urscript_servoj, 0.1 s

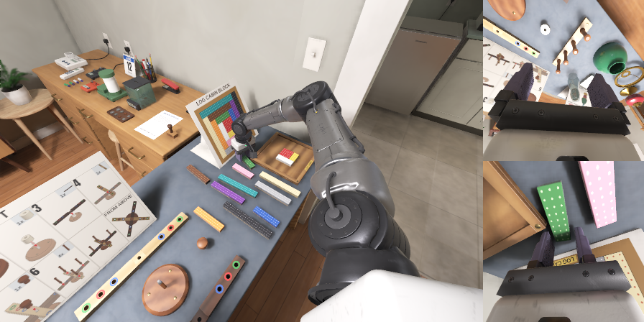R joints 46 88 -87 70 105 -52 21, 297 -740 24, -1 0 -100, 70 72 -1, 37. L joints 97 23 -85 103 98 -96 80, 479 42 335, 0 0 -100, 0 100 0, 94. Torso joints 402. Base. Head -79 47. Camera 175 -78 711, 13 -67 -73, -98 -19 0
servoj([0.8069, 1.5440, -1.5165, 1.2260, 1.8254, -0.9068, 0.3679]) # right
rq_move(154) # right
servoj([1.6952, 0.4101, -1.4792, 1.7928, 1.7145, -1.6820, 1.3964]) # left
rq_move(0) # left
set_torso([0.402])
set_base([0.000, 0.000, 0.0000])
set_head([-1.3763, 0.8220])

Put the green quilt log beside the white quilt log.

rq_move(254) # right
set_base([0.000, 0.000, -0.0001])
